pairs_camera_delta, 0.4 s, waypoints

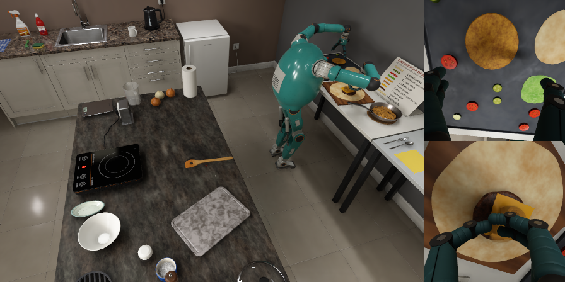R 1164 -430 2238, -13 63 77, -72 -59 36, 0, tips 0 -12 129, 12 0 130, -12 11 132. L 1222 -849 2596, 0 72 69, 37 64 -67, 126, tips 0 84 140, 12 -82 141, -12 -83 142. Base. Camera 2151, 0 -72 -69

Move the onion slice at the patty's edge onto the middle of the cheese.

R: position x=+2 y=-1 z=+14 rotation rx=-0.1 ry=+0.1 rz=-0.1 thumb thumb_x=+0 thumb_y=+0 thumb_z=-1 index index_x=+0 index_y=+0 index_z=+0 middle middle_x=+0 middle_y=-3 middle_z=-2 | L: position x=+0 y=+0 z=+0 rotation rx=+0.1 ry=-0.1 rz=+0.1 thumb thumb_x=+0 thumb_y=+0 thumb_z=+0 index index_x=+0 index_y=+0 index_z=+0 middle middle_x=+0 middle_y=+0 middle_z=+0 | base forward=+0 left=+0 turn_left=+0.0
